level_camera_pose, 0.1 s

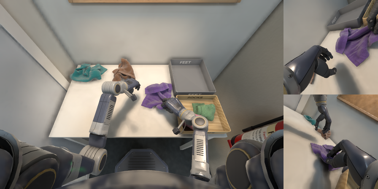R 138 641 314, -29 87 41, -49 -50 72, 5, tips 17 36 125, 21 55 127, 4 57 126, -13 49 122, -27 49 110. L -45 622 410, 8 99 11, -56 14 -81, 38, tips 15 -21 124, 21 -73 125, 4 -74 125, -13 -74 122, -28 -76 109. Base. Head 0 58. Camera 1509, 0 85 53, 100 0 0
R535660329471587541451450572005t500500500i500500500m500500500r500500500l500500500 L489656352508599511444514419038t500500500i500500500m500500500r500500500l500500500 B500500500 E500500

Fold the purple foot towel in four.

R535660329471587541451450572000t500520493i499485494m500494498r500499500l500501500 L491656351507599509446512416038m500501500r500501500l500499500
